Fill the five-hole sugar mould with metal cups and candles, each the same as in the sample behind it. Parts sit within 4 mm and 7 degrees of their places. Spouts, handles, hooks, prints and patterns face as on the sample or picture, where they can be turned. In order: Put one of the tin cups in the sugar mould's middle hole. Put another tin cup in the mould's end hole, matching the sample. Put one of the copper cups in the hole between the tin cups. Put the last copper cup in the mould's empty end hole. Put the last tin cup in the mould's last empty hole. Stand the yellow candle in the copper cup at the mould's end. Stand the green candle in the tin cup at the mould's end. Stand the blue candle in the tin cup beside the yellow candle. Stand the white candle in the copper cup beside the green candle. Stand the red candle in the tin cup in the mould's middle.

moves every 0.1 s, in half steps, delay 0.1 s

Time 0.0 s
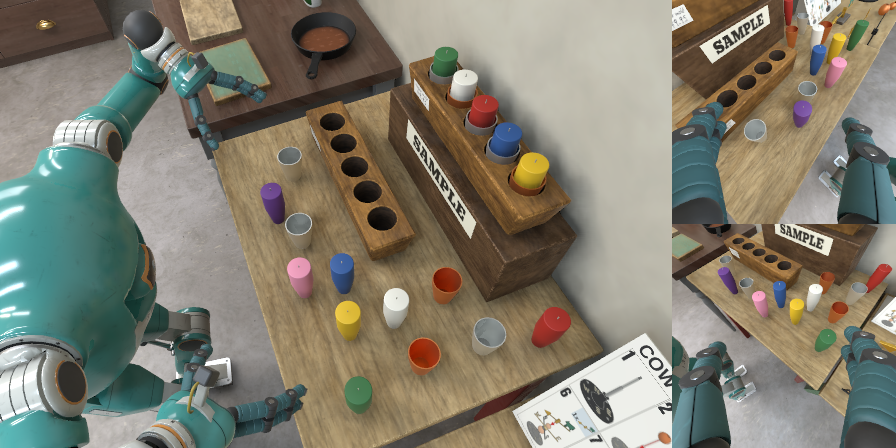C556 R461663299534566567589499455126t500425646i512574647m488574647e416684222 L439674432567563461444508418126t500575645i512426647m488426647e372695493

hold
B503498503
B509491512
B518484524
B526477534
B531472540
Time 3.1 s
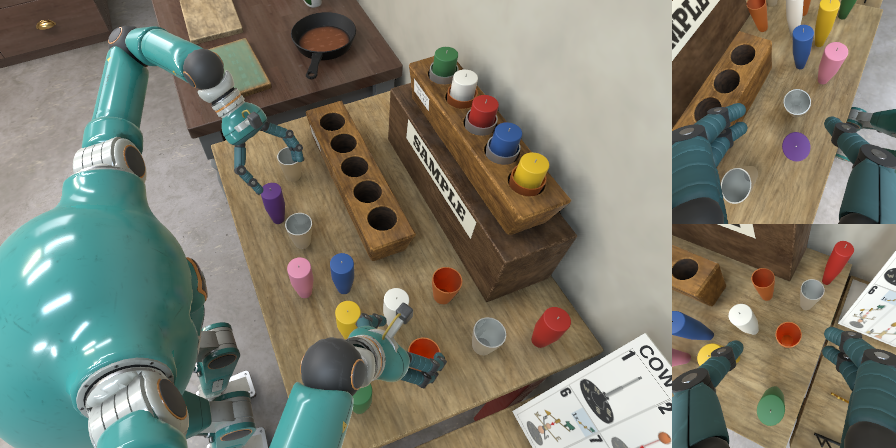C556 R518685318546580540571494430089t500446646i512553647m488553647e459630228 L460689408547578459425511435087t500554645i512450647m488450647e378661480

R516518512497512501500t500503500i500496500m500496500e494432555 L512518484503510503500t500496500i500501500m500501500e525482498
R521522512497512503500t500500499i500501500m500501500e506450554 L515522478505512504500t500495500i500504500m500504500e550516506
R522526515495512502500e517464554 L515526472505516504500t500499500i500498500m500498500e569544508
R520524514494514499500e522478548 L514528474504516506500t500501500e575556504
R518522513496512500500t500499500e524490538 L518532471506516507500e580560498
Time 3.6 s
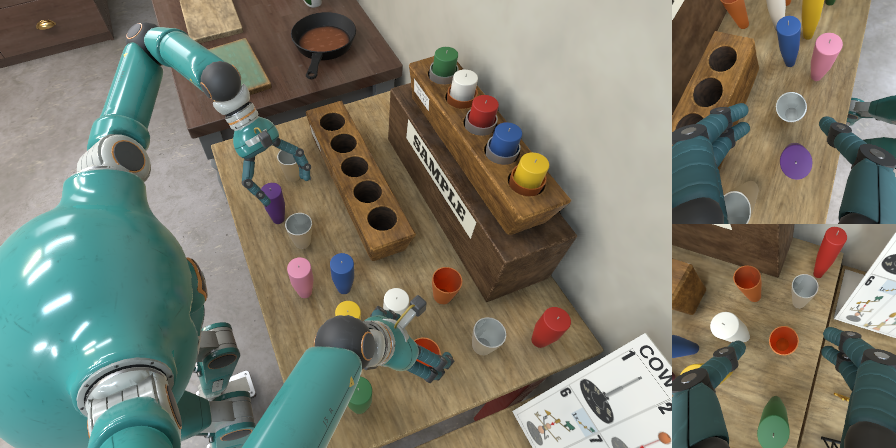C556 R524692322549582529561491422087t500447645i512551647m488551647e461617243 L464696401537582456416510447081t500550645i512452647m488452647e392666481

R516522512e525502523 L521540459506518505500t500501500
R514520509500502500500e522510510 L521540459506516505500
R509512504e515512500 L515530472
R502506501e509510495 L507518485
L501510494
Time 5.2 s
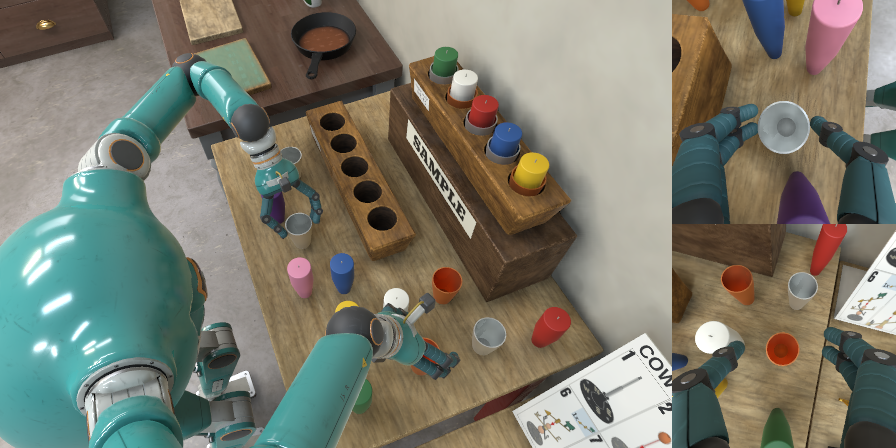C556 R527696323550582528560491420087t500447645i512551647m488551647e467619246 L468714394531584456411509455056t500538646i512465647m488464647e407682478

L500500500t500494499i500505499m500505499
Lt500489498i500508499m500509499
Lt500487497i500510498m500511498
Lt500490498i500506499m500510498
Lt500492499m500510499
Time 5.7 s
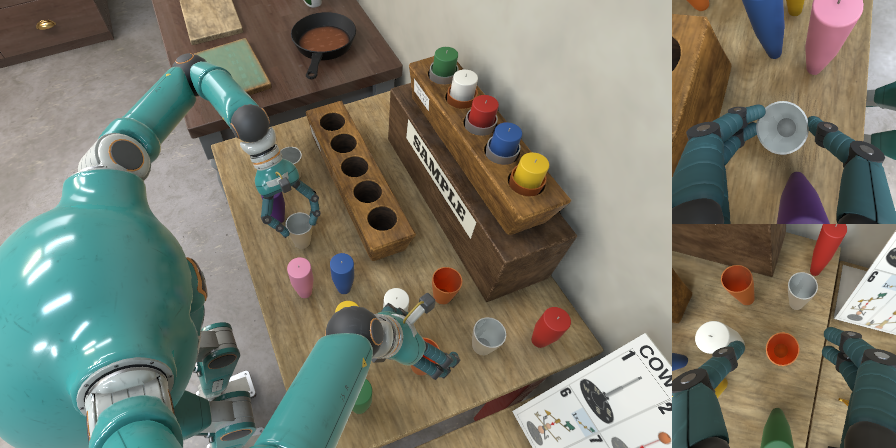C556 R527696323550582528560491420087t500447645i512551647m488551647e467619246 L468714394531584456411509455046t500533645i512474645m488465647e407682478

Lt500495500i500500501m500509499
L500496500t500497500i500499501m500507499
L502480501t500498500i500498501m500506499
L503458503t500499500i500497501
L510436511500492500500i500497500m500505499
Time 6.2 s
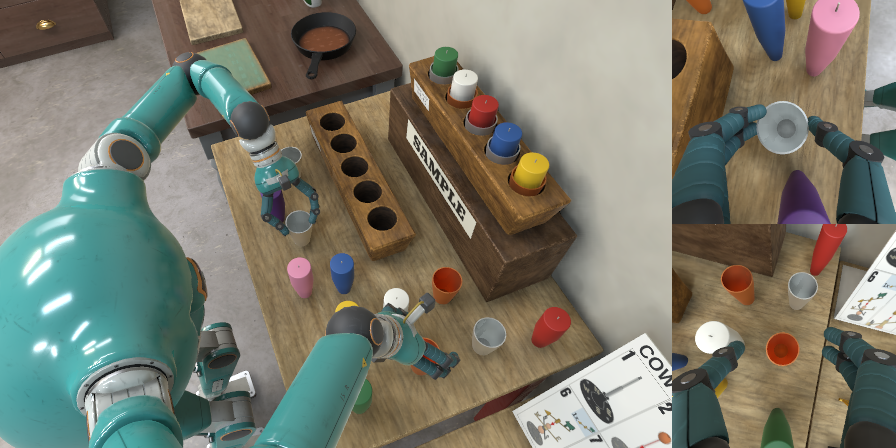C556 R527696323550582528560491420087t500447645i512551647m488551647e467619246 L468708394532584456412509454049t500534646i512472647m488465647e408680478

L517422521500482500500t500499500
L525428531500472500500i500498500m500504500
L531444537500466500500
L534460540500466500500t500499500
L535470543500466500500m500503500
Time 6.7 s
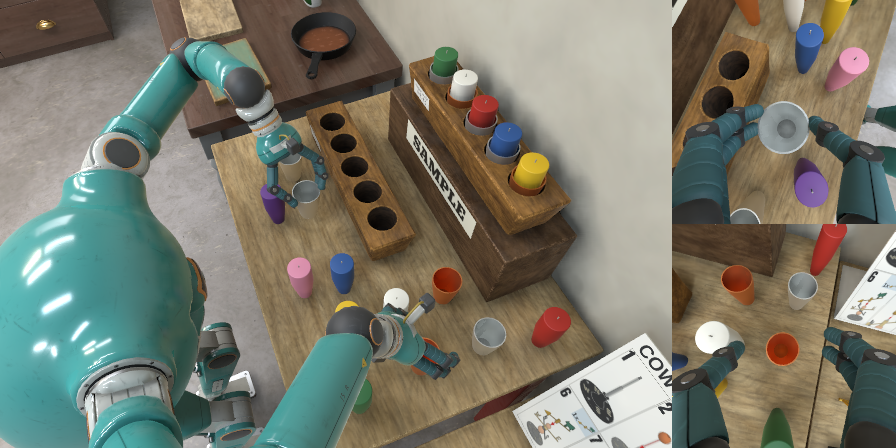C556 R527696323550582528560491420087t500447645i512551647m488551647e467619246 L477692404542584467428509431050t500535646i512470646m488466647e409670478

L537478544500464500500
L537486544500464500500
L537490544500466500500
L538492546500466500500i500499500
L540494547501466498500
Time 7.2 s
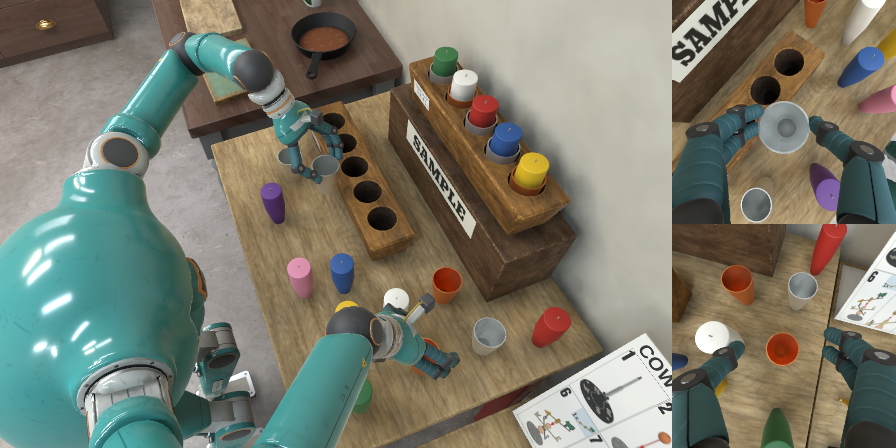C556 R527696323550582528560491420087t500447645i512551647m488551647e467619246 L486688415550584480452508413051t500535646i512469646m488466647e411668478

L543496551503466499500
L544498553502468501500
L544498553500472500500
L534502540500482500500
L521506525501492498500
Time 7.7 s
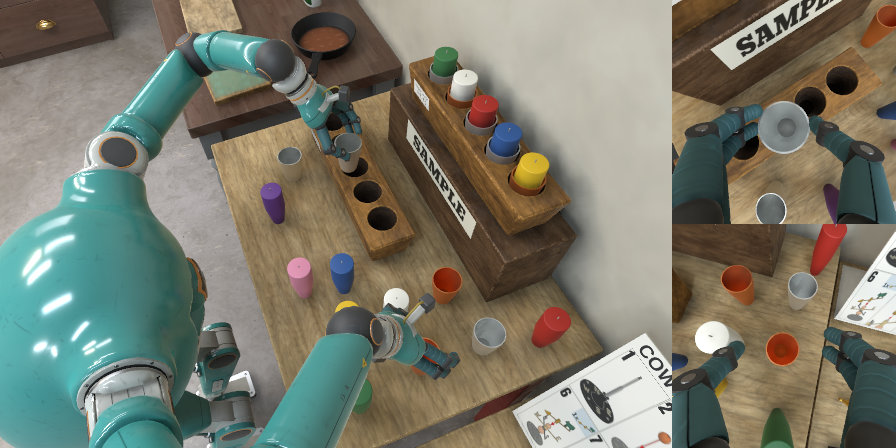C556 R527696323550582528560491420087t500447645i512551647m488551647e467619246 L498688429553585494476508403051t500535646i512469646m488466647e414668476

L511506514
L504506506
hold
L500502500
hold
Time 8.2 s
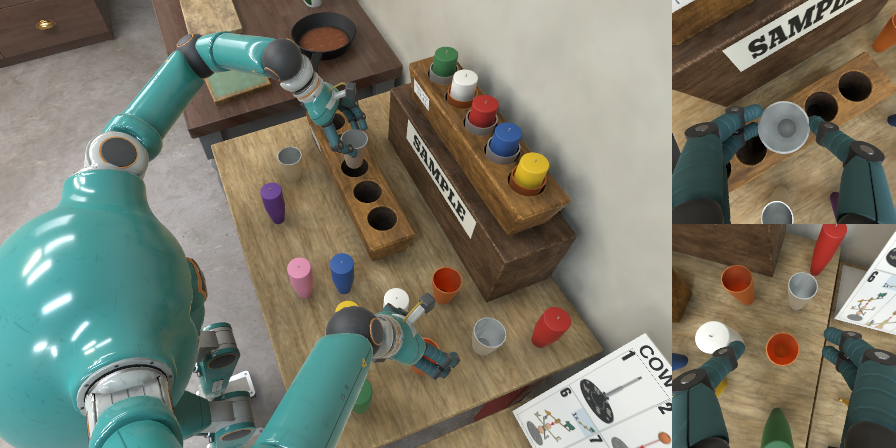C556 R527696323550582528560491420087t500447645i512551647m488551647e467619246 L499689431554584495477509403051t500535646i512469646m488466647e414668477

hold
L500518500
L500538500
L499556502
L499562502e485518504
L498556499
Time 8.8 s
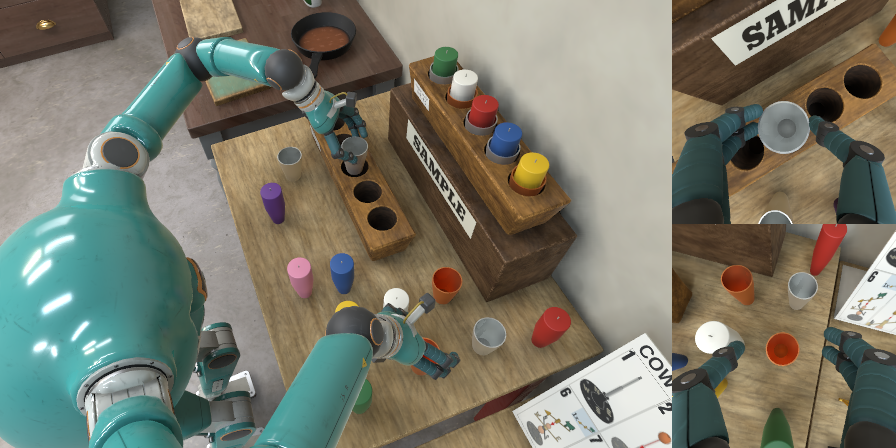C556 R527696323550582528560491420087t500447645i512551647m488551647e467619246 L499700431554584495477509403051t500535646i512469646m488466647e411672477

L498544499
L500532500
L500524500
L500512500
hold
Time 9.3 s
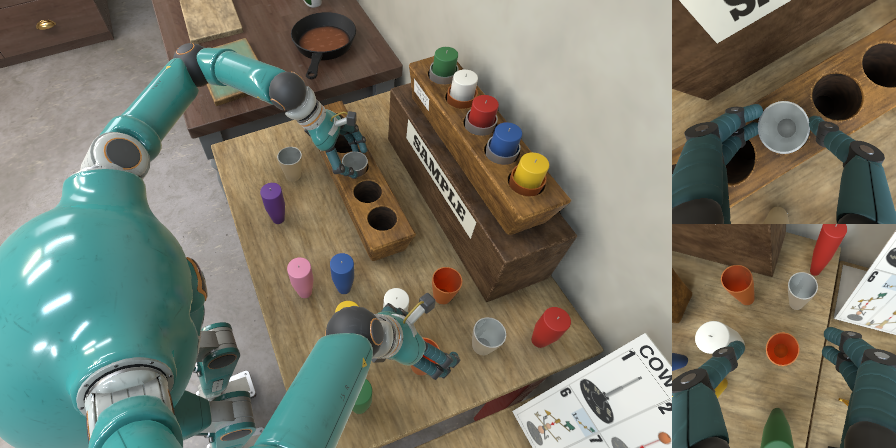C556 R527696323550582528560491420087t500447645i512551647m488551647e467619246 L499708431554584495477509403051t500535646i512469646m488466647e410675478

hold
R519506507500502500500t500506500i500495500m500495500e513506510 L500500500t500499500m500501500
R541512512500506500500e528510524 L497496501t500501500m500501500
R561518520501510498500t500502500i500500499m500500499e541516535 L489480504t500502500i500498500m500498500
R577522525502512496500t500503500i500498500m500498500e550524543 L472466509t500503500i500497500m500497500
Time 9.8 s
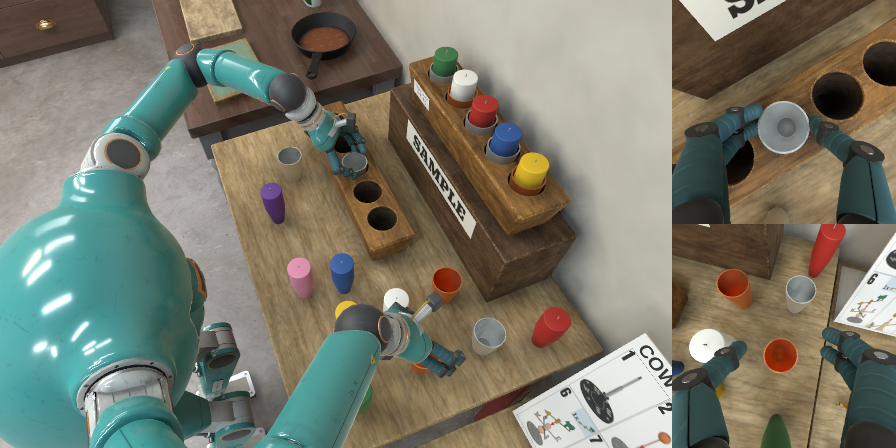C556 R535698326551582526556491418079t500451645i512548647m488548647e472621250 L498706431554584495477509403052t500536646i512469646m488465647e409674478

R583526525502514496500t500499500e553534547 L441474517500504500500t500504500i500495500m500495500
R580526526502516496500t500501500i500496500m500496500e550538543 L417488527500510500500t500509500i500488500m500490500
R565522521502512496500t500507500i500492500m500492500e541536535 L409500530500514500500t500510500i500487500m500490500
R552518517502508496500t500502500i500498500m500498500e530532525 L412508528500516500500i500490500
R537514511t500499500i500501500m500501500e522528515 L417514523499516502500m500497499
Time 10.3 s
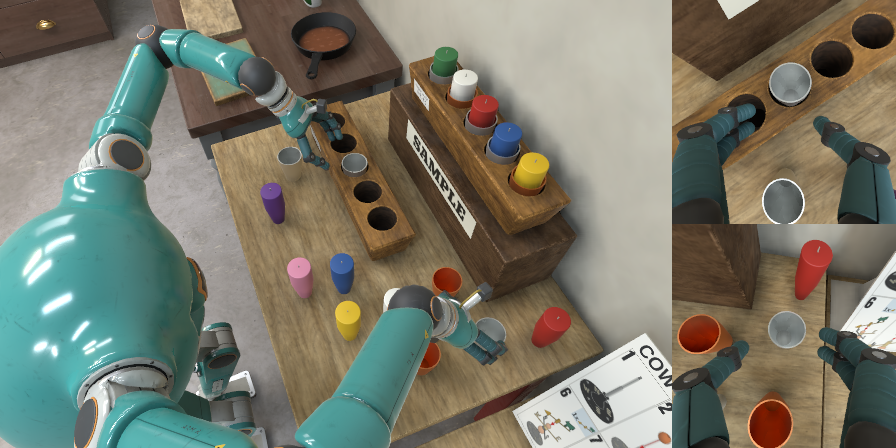C556 R553704331555581521547490412072t500455646i512543646m488543646e485630261 L480703437554584491470510405072t500545646i512457647m488455647e381656480

R525510507501502498500t500497500e515520509 L418514524499514502500e402356437
R515506505e508512506 L433512522500510500500e426388437
R510508502e506512501 L452508517e453436454
Ri500501500m500501500e505510498 L473508512e476472476
L486506507e489488490
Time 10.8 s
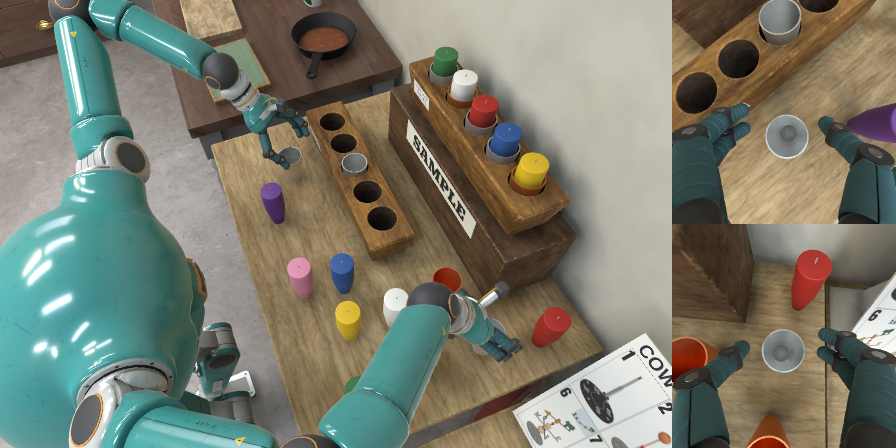C556 R559707333556580520545490411076t500453646i512546646m488546646e487634262 L462707442552584486461509408077t500548646i512454647m488454646e364631467

R500500500 L493506501
L497502501
L500502500500500500500
hold
L500500500
R495490497502498501500 L500508500t500492499i500508500m500509500
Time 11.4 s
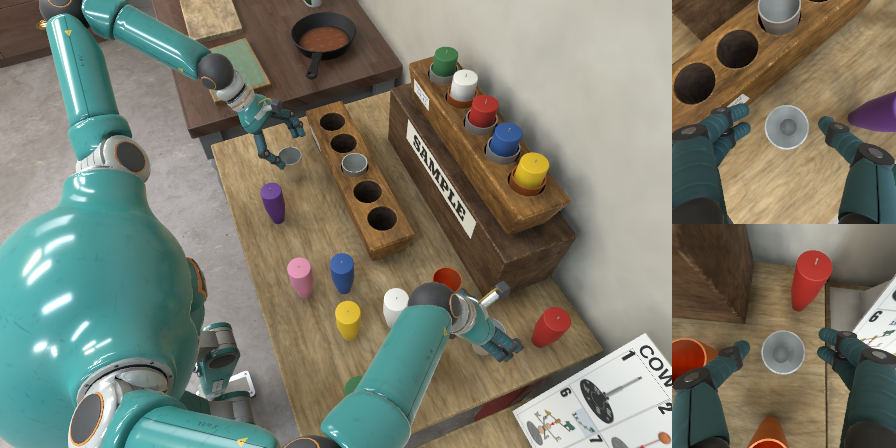C556 R559707333556580520545490411076t500453646i512546646m488546646e487634262 L461708442552584486461509408077t500548646i512454647m488454646e363630467

R484470492501494503500 L500520496t500488499i500512500m500512500
R462456482501488503500 L499528493t500489500i500512500m500512500
R438452471501480503500 L499526497t500498500i500502500m500502500
R422456464503474503500 L499518497t500494499i500505499m500505499
R415462460502470505500 L498508499t500498500i500502500m500502500
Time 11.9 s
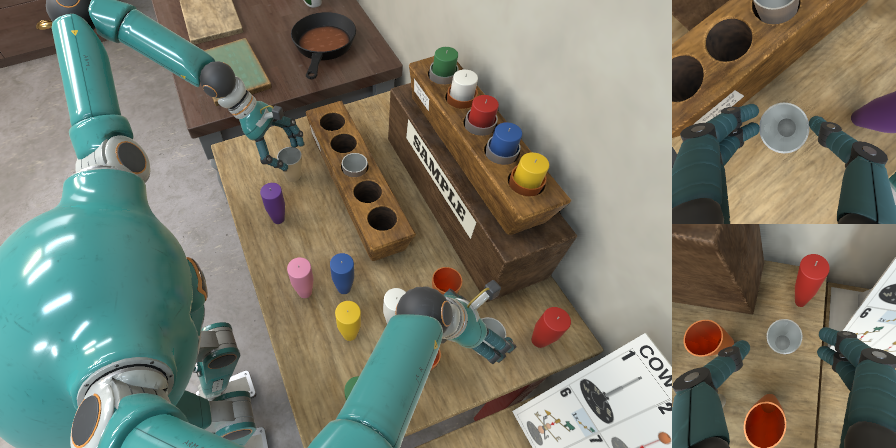C556 R548697328552581528556492417076t500453646i512546646m488546646e479633247 L461714442552584486461509408057t500538645i512464647m488464646e366632468

R411466459502468505500 L500502500t500493499i500506499m500506499
R411470459504468506500 Lt500489498i500508499m500509499
R411472459504468506500 Lt500488498i500509499m500511499
R413474460502468505500 Lt500489498i500507499m500512498
R413474460501470507500 Lt500492499i500503500m500510499
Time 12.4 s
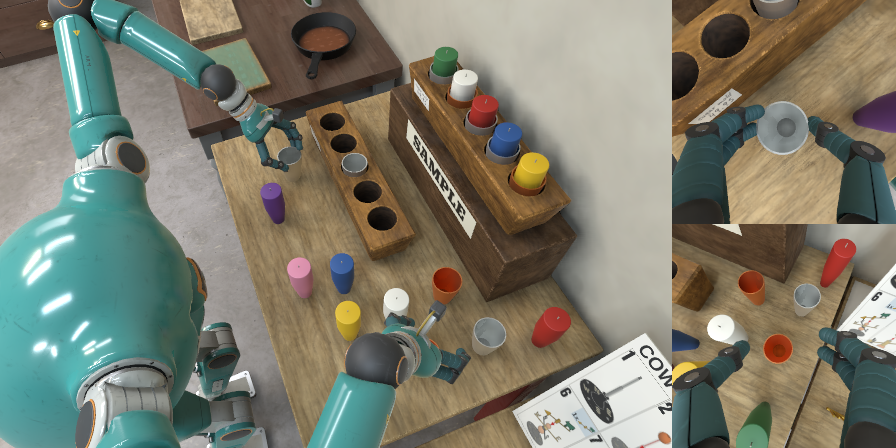C556 R521688316537581545580497440076t500453646i512546646m488546646e465644224 L461714442552584486461509408046t500532645i512474645m488465646e366632469

R411476459501474507500 Lt500495499i500499500m500508499
R420480463500480504500e458550458 L500490500t500497500i500497501m500507500
R438488471501488503500e465538471 L501468503t500498500i500496501m500506500
R460496481499494502500 L507440510t500499500
R484498492 L517416517t500499500m500505499
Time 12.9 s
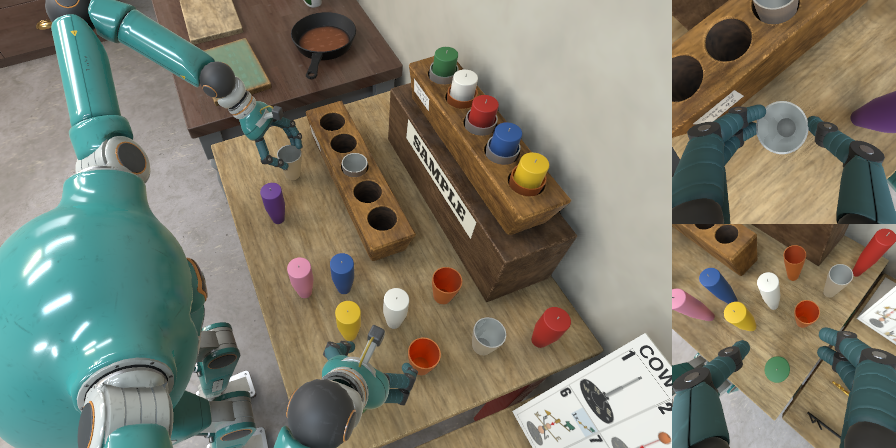C556 R502683308528582551588499453076t500453646i512546646m488546646e455657214 L461707442552584486461509408049t500534645i512471646m488465647e363630466

L529410529i500498500m500504499
L542418542t500499500
L556436555
L566458566
L570476572t500497500m500504500
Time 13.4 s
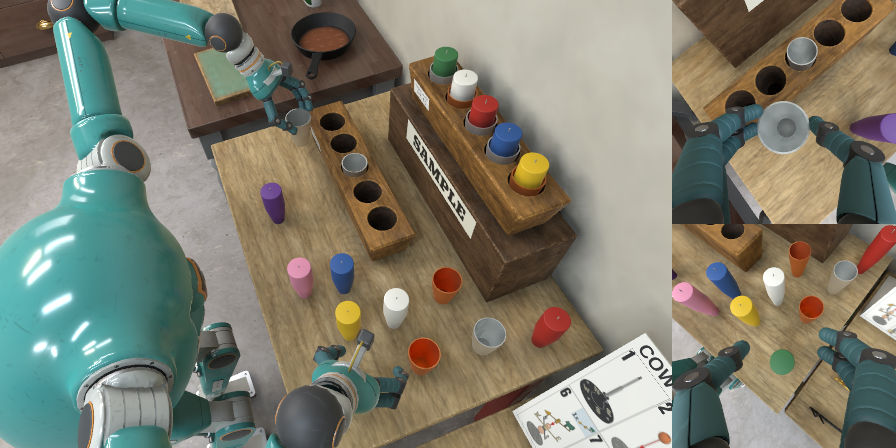C556 R502683308527582550588500453076t500453646i512546646m488546646e455657214 L474687455552584486461509408051t500535646i512469646m488466647e370640473

L567490569t500496499i500501500
R500500500 L553504553m500505499
L533514533
L517516517t500498500m500504499
L506512507
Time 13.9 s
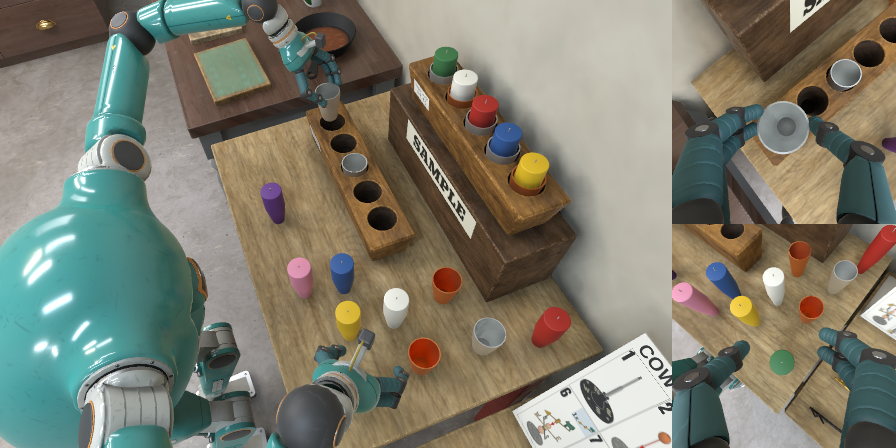C556 R502683308527582550588500453076t500453646i512546646m488546646e455657214 L486688467552584486461509408050t500535645i512470646m488466647e383656480

L502508501i500499500
L500504500
hold
hold
Li500501500
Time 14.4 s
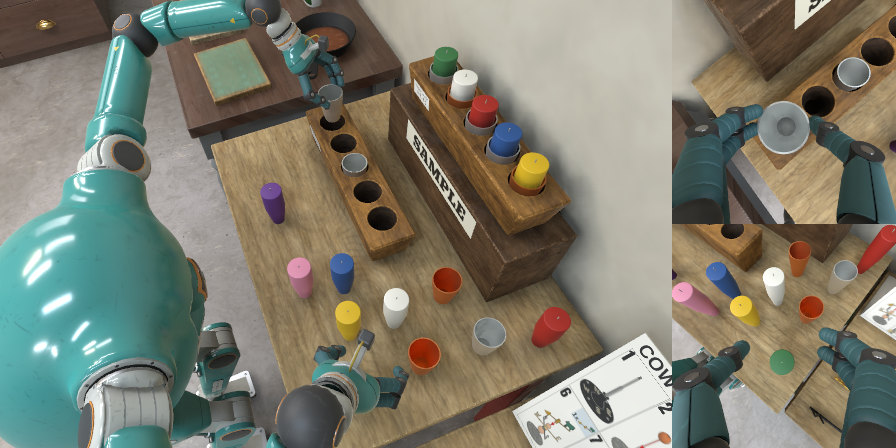C556 R502683308527582550588500453076t500453646i512546646m488546646e455657214 L486689467552584486461509408051t500535646i512469646m488466647e383656480

L500510500t500496499m500504500
L500528500
L500546500
L500560500t500498500
L498560499i500499500
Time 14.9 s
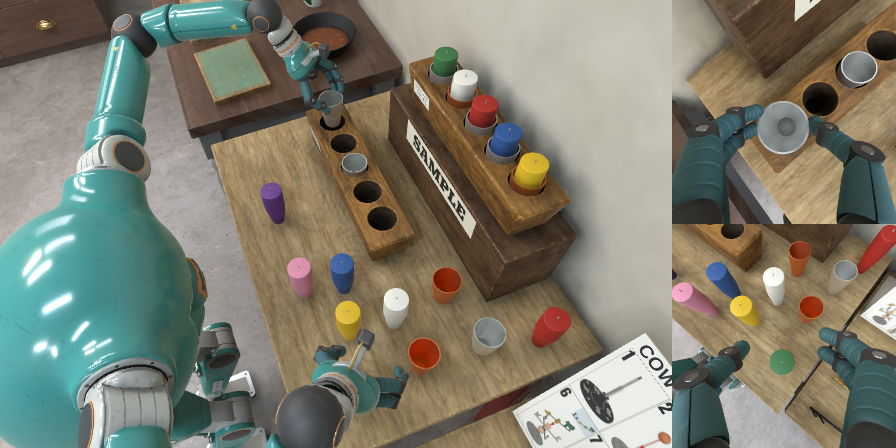C556 R502683308527582550588500453076t500453646i512546646m488546646e455657214 L487699467552584486461509408050t500534645i512470646m488465647e382657480

L499550497t500499500m500504499
L500536500
L500528500e500500500
L500516500t500497500
Lt500496500i500501500m500504500
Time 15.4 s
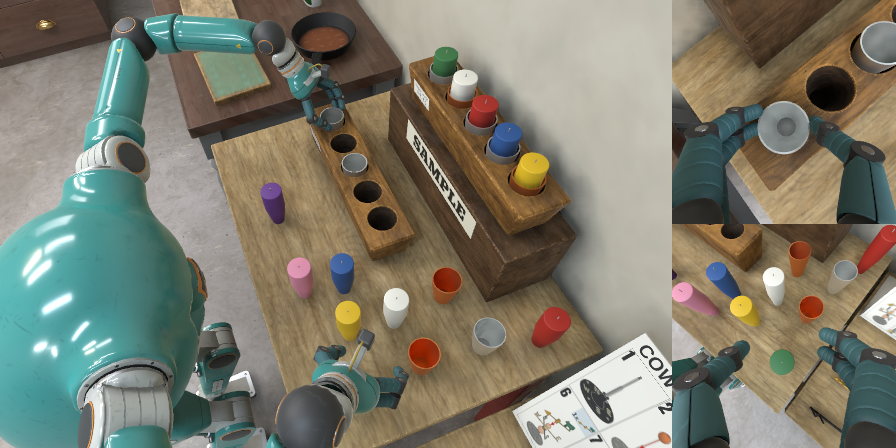C556 R502683308527582550588500453076t500453646i512546646m488546646e455657214 L487708467553584486461509408051t500535646i512469646m488466647e381658480

L500504500t500495500i500502500m500505500
L500504500t500496499
Lt500497499i500501500m500505499
Lt500498499i500499500m500504499
Re506512501 Lt500498500
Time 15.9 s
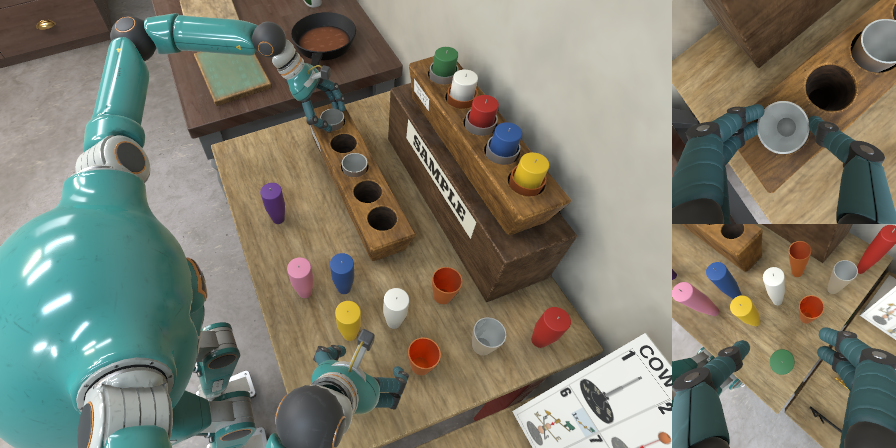C556 R502683308527582550588500453076t500453646i512546646m488546646e455657214 L487708467553584486461509408050t500535645i512470646m488466647e381659480

Re511520501 Li500498500m500503500
Re514524502 Lt500498500
Re514526502 Lm500504500
Re514522504 Lt500497500i500501500m500505499
Re514522504
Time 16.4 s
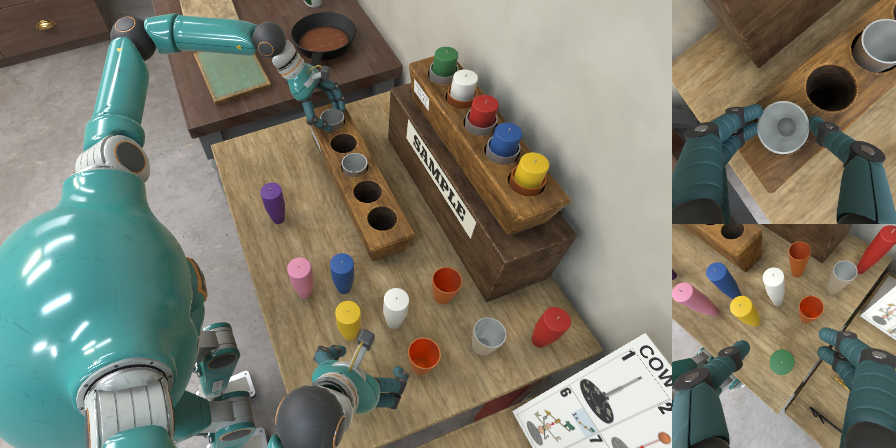C556 R502683308527582550588500453076t500453646i512546646m488546646e458663214 L487708467553584486461509408051t500535645i512469646m488465647e381659480

Re517528506 Lt500497500
Re519532507
Re523534508
Re523538513 Lt500498500i500499500m500504500
Re523536513 Lm500503500
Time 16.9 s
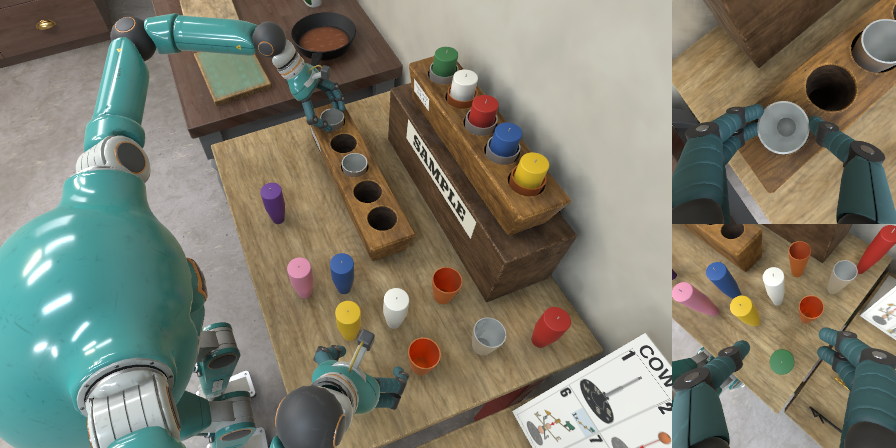C556 R502683308527582550588500453076t500453646i512546646m488546646e464672217 L487708467553584486461509408050t500535646i512470646m488466647e381658480

Re526540516
Re531546523 Lt500499500
R501498503e531546523
Re531542528
Lt500498500m500504499
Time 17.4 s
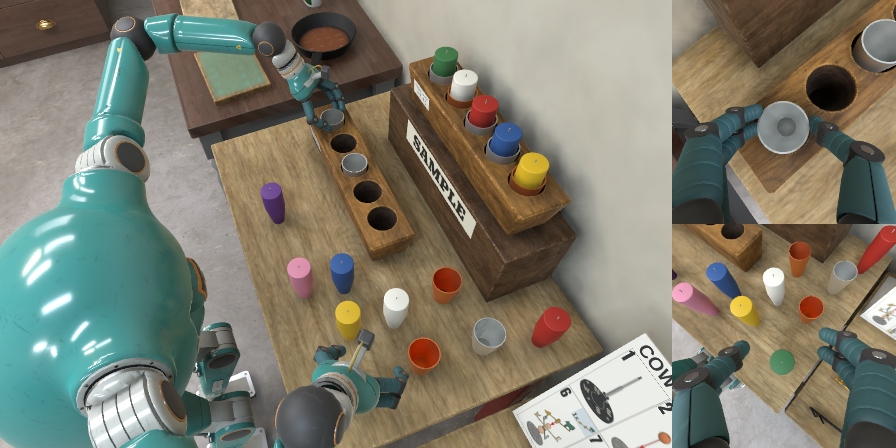C556 R502683308527582551588500453076t500453646i512546646m488546646e472684223 L487708467553584486461509408051t500535646i512469646m488465647e381659480

Lm500505499
hold
hold
R517514510500506500500 L500500500m500503500
R534530522498514499500 L501494498t500499500m500501500
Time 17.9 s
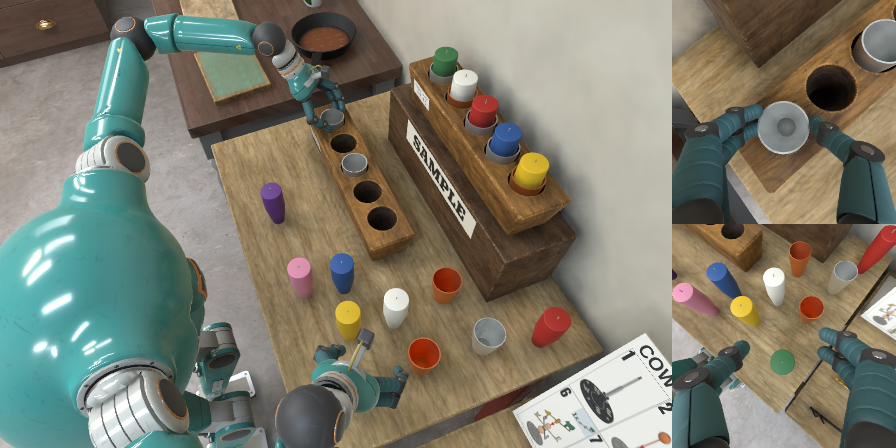C556 R502684308528582550588500452076t500453646i512546646m488546646e473684223 L487708467553584486461509408051t500535646i512469646m488466647e381659480

R547542531495524496500 L506474492t500501500i500499500m500499500
R556548537496532494500e522470515 L512454479t500502500i500497500m500498500
R557550538496534494500e534476527 L526450453t500504500i500496500m500496500
R557552538496534494500e545494541 L541460426t500505500i500494500m500495500
R557552538496532494500e550516550 L548476410t500511500i500487500m500490500
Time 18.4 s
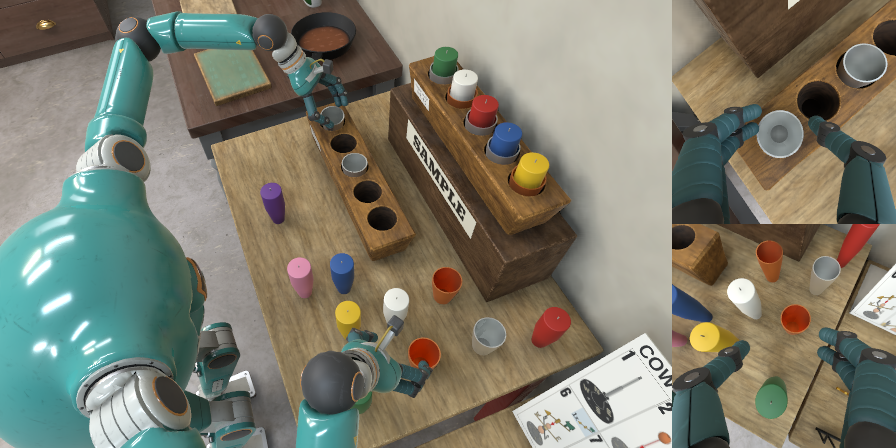C556 R517696317542583538573494432076t500453646i512546646m488546646e480678229 L490699459552584486461509408056t500538646i512466646m488463647e389663481

R552548535496526494500 L551488405t500509500
R538536527497516497500 L552496403499500497500
R523526517499508497500 L551504400
R512516508 L550506402
R507508503 L551506400499502497500
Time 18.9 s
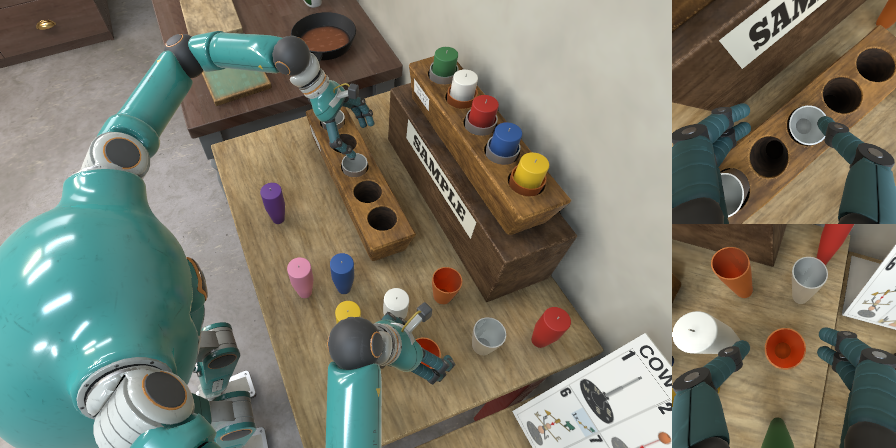C556 R528706324550582528560490420076t500453646i512546646m488546646e488684238 L505698431553584486462509408076t500547646i512454646m488454647e414672476

R504504502 L551506400
L550506402
L549506404499500497500
L549506404
L549506404
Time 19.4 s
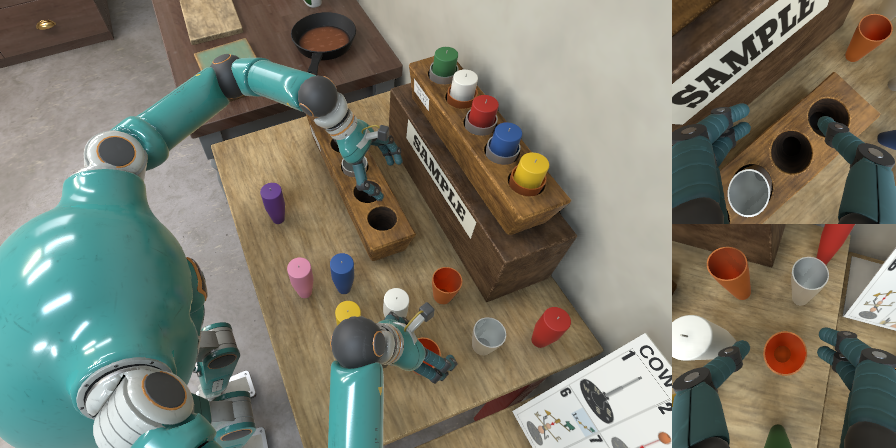C556 R528707324550582528560490420076t500453646i512546646m488546646e488685238 L519699404554583485461509408076t500547646i512454646m488454647e438676462

L552506403499500497500
L552506403
L549506404
L549508404499502497500
L549512404
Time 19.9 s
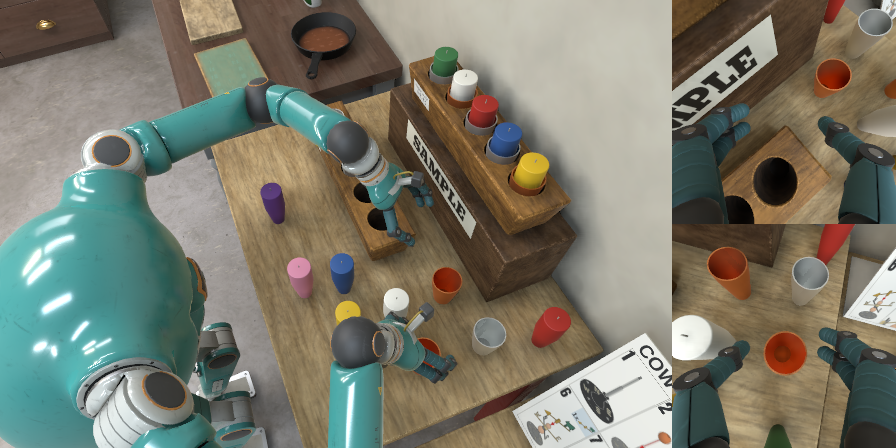C556 R528707324550582528560490420076t500453646i512546646m488546646e488685238 L531701379555582485461509408076t500547646i512454646m488454647e456676441

L547518409499500497500
L542522420
L528524445
L514522469501500498500
L508516488
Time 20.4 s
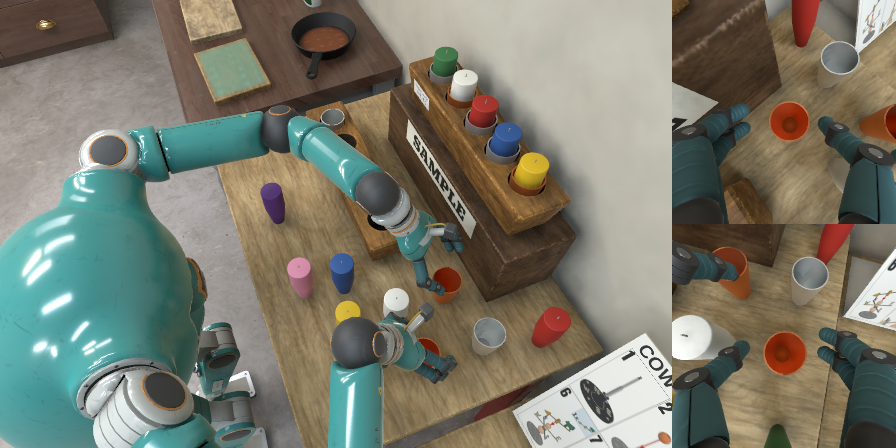C556 R528707324550582528560490420076t500453646i512546646m488546646e488685238 L542707358556581484461509408076t500547646i512454646m488454647e464677424

L504510495
L501506498
hold
hold
L499514502t500496500i500505501m500504500
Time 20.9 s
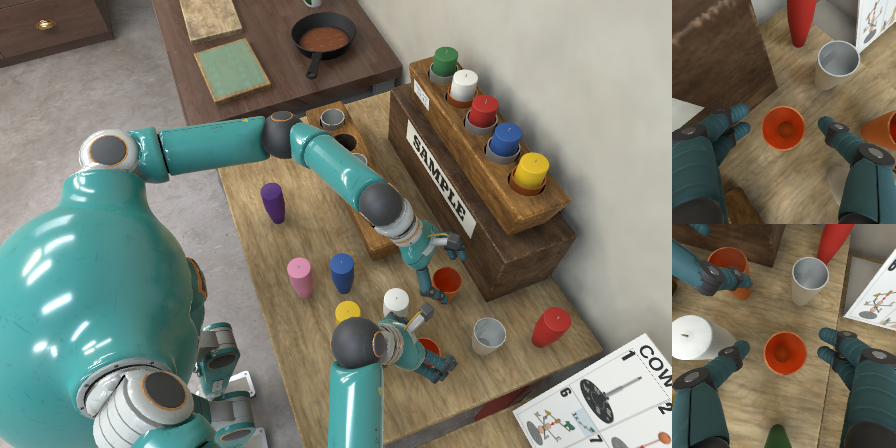C556 R528707324550582528560490420076t500453646i512546646m488546646e488685238 L542708358556581484461509408076t500547646i512454646m488454647e464678423

L500526500t500488500i500512501m500511500
L502528501i500512500m500511500
L502522501t500499500i500501500m500501500
L500514500t500494499i500505499m500505499
Lt500499500i500501500m500501500
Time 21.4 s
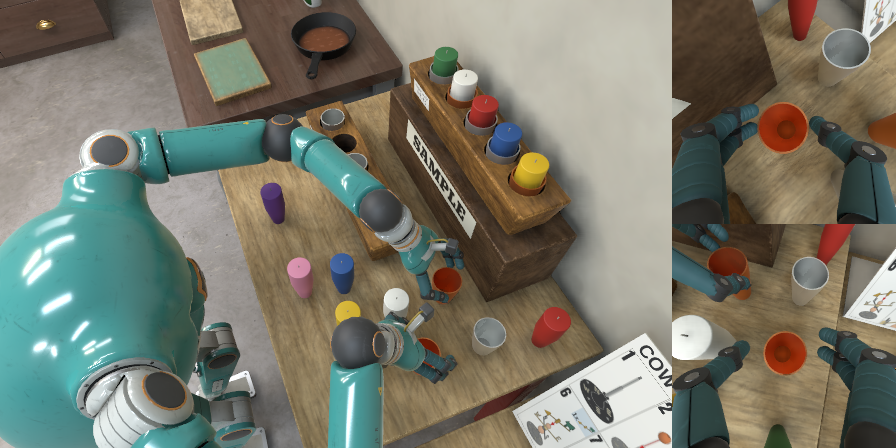C556 R528707324550582528560490420076t500453646i512546646m488546646e488685238 L543714358556581484461509408059t500539646i512463647m488462647e464681424

Lt500493499i500506499m500506499
Lt500490498i500509499m500509499
Lt500487497i500510498m500511498
Lt500489498i500507499
hold
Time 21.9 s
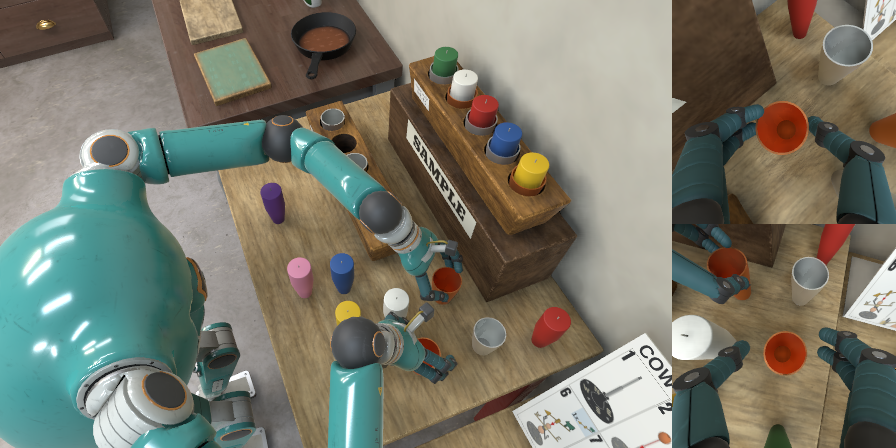C556 R528707324550582528560490420076t500453646i512546646m488546646e488685238 L543714358556581484461509408047t500532645i512473645m488464646e464681424

L500496500t500494499i500499501m500509499
L499478502t500496500i500498501m500507500
L497454505t500497500i500496501m500506500
L493428515t500498500m500506500
L486410525500502500500t500499500i500498500m500505499
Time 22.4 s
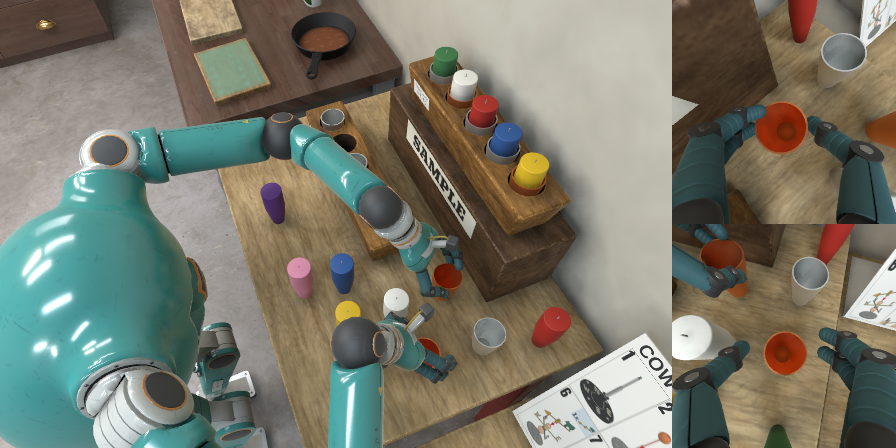C556 R528707324550582528560490420076t500453646i512546646m488546646e488685238 L542705359556581484461509408049t500533645i512471646m488463647e464676425

L477410545500504500500t500499500
L468422560500504500500t500499500m500504499
L458440575499504502500t500499500
L453458582499504502500
L452474588500504500500
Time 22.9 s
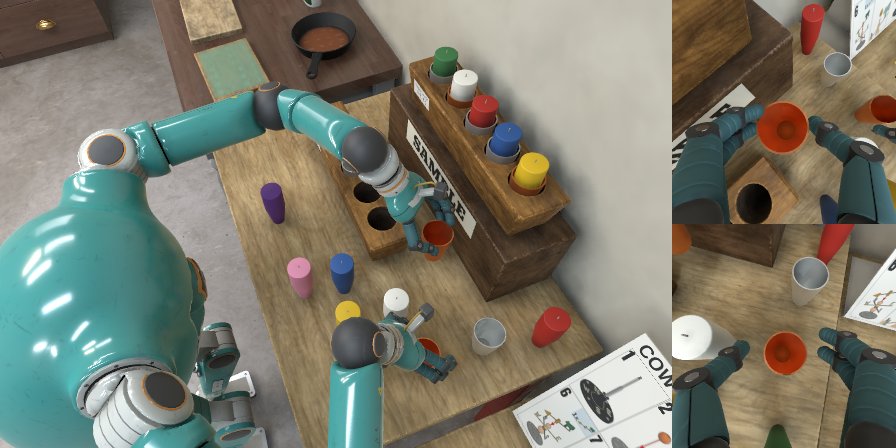C556 R528707324550582528560490420076t500453646i512546646m488546646e488685238 L532686376556581482458509410051t500535646i512470646m488464647e457668441

L450486594500506500500t500497500m500504500
L448490593499506502500
L448490593499506502500t500497499
L450492594499506502500
L450492594500506500500t500498499e428508559
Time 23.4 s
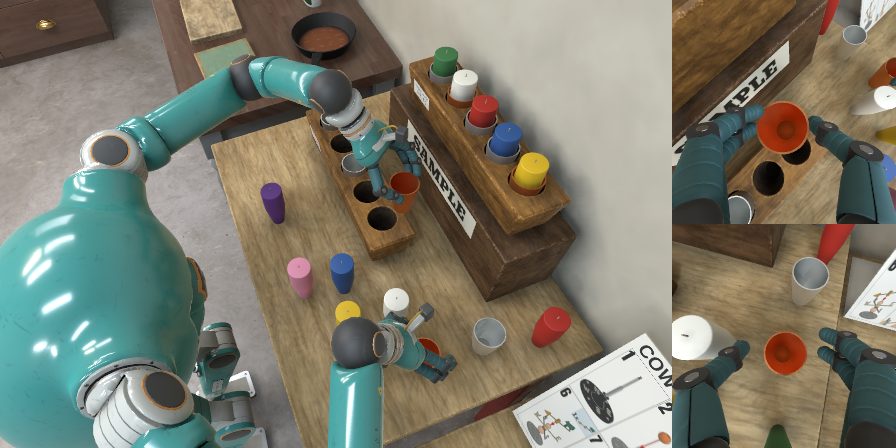C556 R528707324550582528560490421076t500453646i512546646m488546646e488685238 L520683400555581479453509412051t500534646i512470646m488464647e439669462

L448490593500506500500
L448492593501504503500
L450492594501504503500t500496500m500505499
L449494595500504500500i500501500
L448500593500504500500
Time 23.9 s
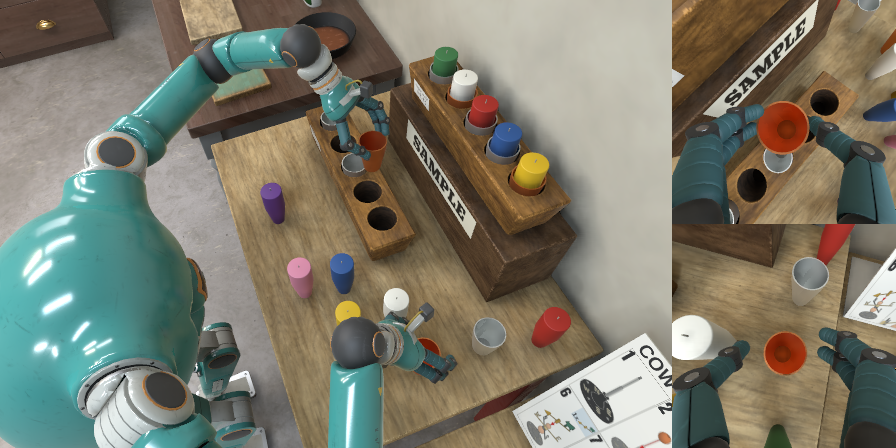C556 R528707324550582528560490420076t500453646i512546646m488546646e488685238 L506680425554581477449509415050t500534645i512470646m488464647e417668476

L448508593500504500500
L454520585500504500500t500497499i500499500
L460530572t500498499m500504499
L474534545499502502500t500498500m500503500
L488530521t500498500
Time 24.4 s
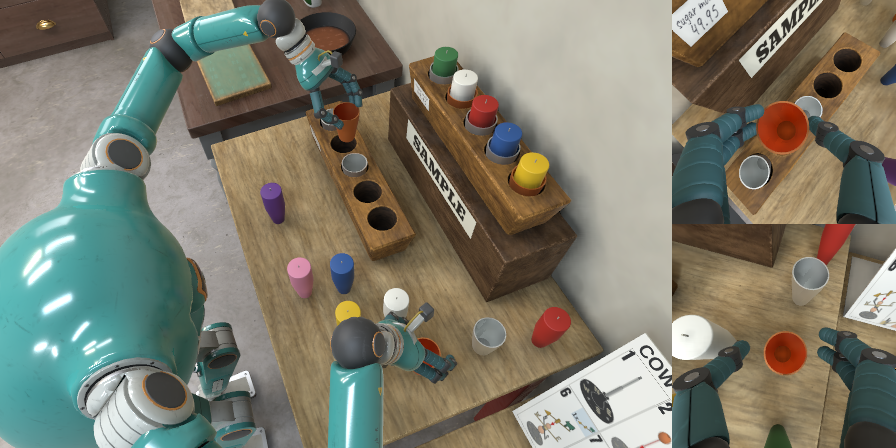C556 R528707324550582528560490421076t500453646i512546646m488546646e488685238 L493685448553581475446509416051t500535645i512470646m488464647e395667481

L497522507t500496500i500501500m500505500
L499512502
L500506500
Lt500497499m500504499
Lt500498499i500499500
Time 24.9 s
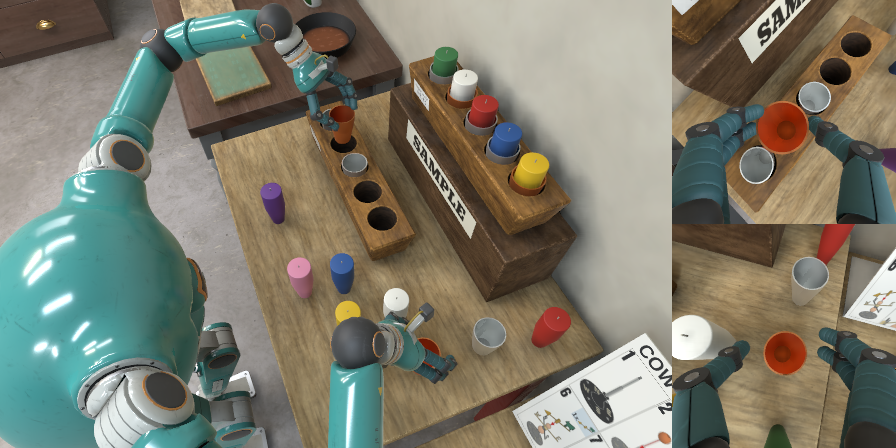C556 R528707324550582528560490420076t500453646i512546646m488546646e488685238 L493689449553581474446509416050t500534646i512470646m488464647e394667481

hold
R500502500t500504500i500496500m500496500 L500502500t500499500m500503500
R499514497t500512500i500488500m500488500 L500518500t500498500m500504500
R499526497i500488500m500488500 L500536500t500496499i500501500m500505499
R499528497t500501500i500499500m500499500 L501552498t500494499i500502500m500506499
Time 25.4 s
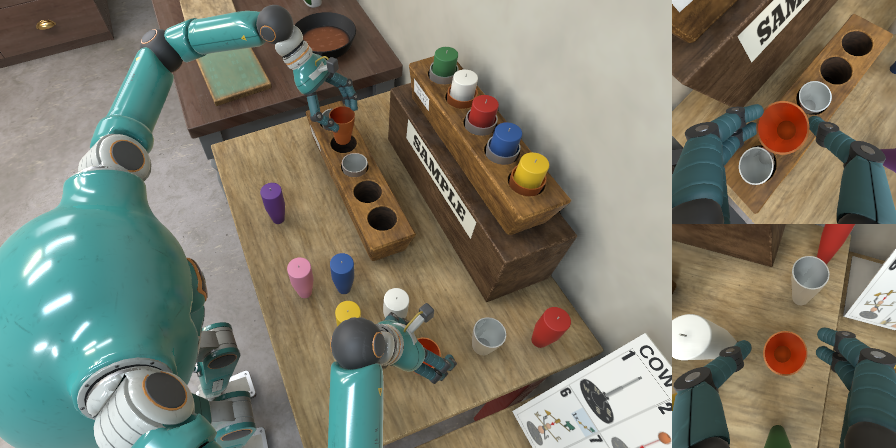C556 R528710324550582528560490420059t500461646i512537646m488537646e487686237 L493693449553581474446509416051t500535645i512470646m488464647e393668481

R499522497t500505499i500495500m500495500 L501560498
Rt500502500i500499500m500499500 L500556500t500496500
R500504500t500508499i500494499m500494499 L500544500t500497500i500499500m500505499
Rt500502500i500498500m500497500 L500532500t500498500m500504500
Rt500504500i500497500m500496500 L501522498
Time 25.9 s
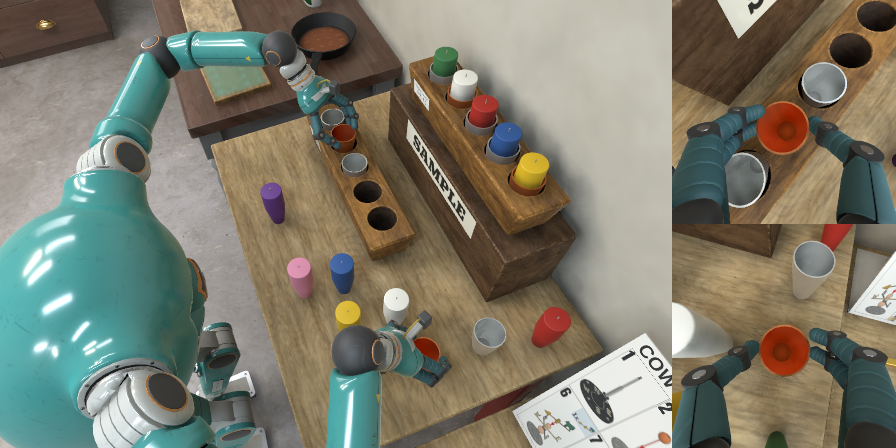C556 R528713323550582528560490420052t500466645i512534646m488535646e486688237 L493706449553581474446509416050t500534646i512471646m488464647e391672481

Rt500508499i500494500m500493500 L500512500t500498500
Rt500511498i500492499m500490499 Lt500499500m500503500
Rt500508498i500495499m500492498 L500502500i500499501
Rt500506499m500491499
R500496500t500503500i500501500m500493499 Li500499500m500502500
